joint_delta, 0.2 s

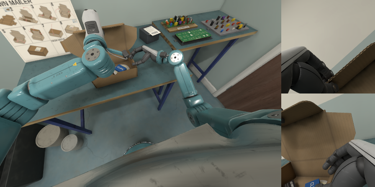R joints 31 15 -2 103 66 -58 20, 594 -119 870, 10 89 -45, 98 0 22, 32, tips 15 23 124, 21 70 126, 4 70 125. L joints 83 15 -77 107 -24 -88 77, 644 7 1026, 87 2 -50, -50 -1 -87, 0, tips 16 -37 124, 21 -52 126, 4 -52 125. Torso joints 183. Base. Camera 185 -21 1218, 48 -17 -86, -33 -94 0

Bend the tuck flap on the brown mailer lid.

R502505501503497490506509t483491499i500500500m500499500 L501499504523502479486501t500501500i500499500m500499500
